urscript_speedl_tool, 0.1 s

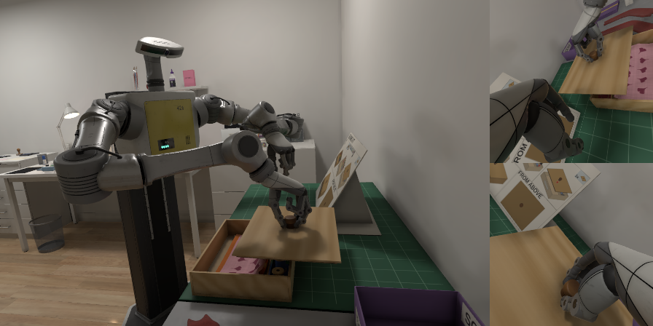R 90 312 710, 1 100 -1, 99 0 15, 15, tips 16 35 133, 26 66 135, 7 66 134, -11 47 60. L 101 257 978, 0 100 0, -51 0 86, 17, tips 15 -27 134, 16 -75 135, 7 -46 79, -11 -43 71. Base. Camera 430, -2 21 98, 100 8 0

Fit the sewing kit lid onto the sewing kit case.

speedl(in_tool([0.069, -0.179, 0.012, 0.00, 0.00, 0.00]), a=5) # right
rq_move(254) # right
set_thumb([0.000, 0.000, 0.000]) # right
set_index([0.000, 0.000, 0.000]) # right
set_middle([0.000, 0.000, 0.000]) # right
set_ring([0.000, 0.000, 0.000]) # right
speedl(in_tool([0.000, 0.000, 0.000, 0.00, 0.00, 0.00]), a=5) # left
rq_move(212) # left
set_thumb([0.000, 0.000, 0.000]) # left
set_index([0.000, 0.000, 0.000]) # left
set_middle([0.000, 0.000, 0.000]) # left
set_ring([0.000, 0.000, 0.000]) # left
set_base([0.000, 0.000, 0.00])
